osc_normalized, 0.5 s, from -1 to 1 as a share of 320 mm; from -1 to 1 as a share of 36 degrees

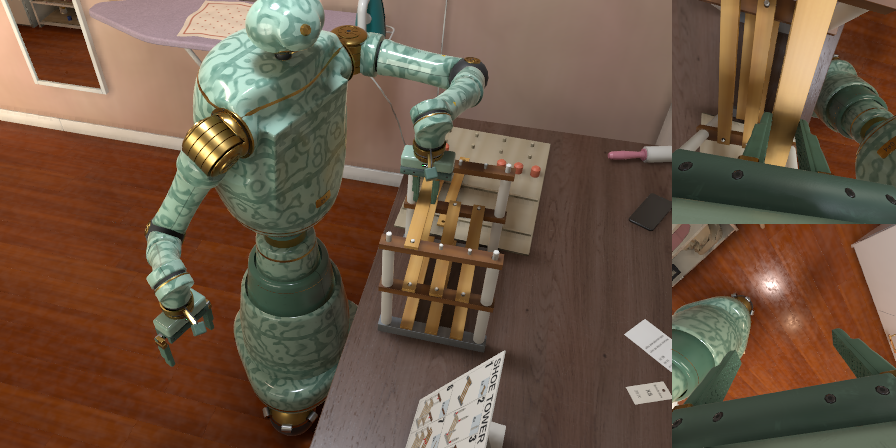R 139 -479 120, 0 0 -100, 0 -100 0, 110. L 423 34 325, 1 -1 -100, -94 -35 0, 29. Base. Camera 942 -946 1305, -45 56 -70, 80 60 -3

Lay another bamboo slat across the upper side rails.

[0.000, 0.000, 0.000, 0.000, 0.000, 0.000, -1.00, 0.000, 0.000, 0.003, 0.005, 0.004, 0.001, 0.20, 0.000, 0.000, 0.000]
